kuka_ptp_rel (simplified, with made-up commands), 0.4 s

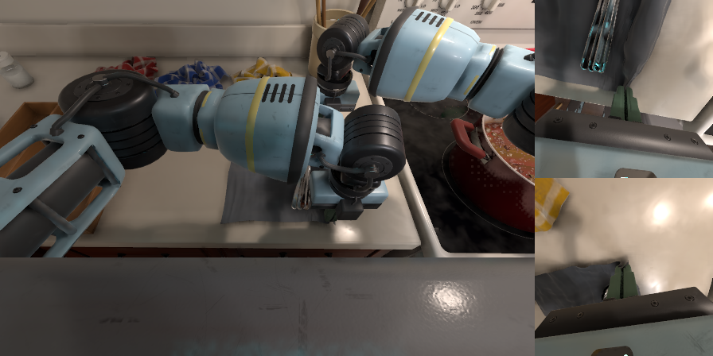R joints 107 24 -94 77 -92 85 -127, 567 -133 940, 0 0 -100, 0 -100 0, 2. L joints 103 -7 -92 95 -97 89 -78, 336 -127 939, 0 -1 -100, 0 -100 1, 2. Torso joints 458. Base. Head 0 57. Camera 151 0 1360, 54 0 -84, 0 -100 0

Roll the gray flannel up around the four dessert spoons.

R: PTP_REL {A1 2.13, A2 -3.56, A3 -0.88, A4 -1.66, A5 -0.30, A6 3.73, A7 1.85}
R: GRIP(5.0)
L: PTP_REL {A1 -0.41, A2 5.48, A3 2.11, A4 6.75, A5 -1.65, A6 -3.39, A7 0.98}
L: GRIP(5.6)
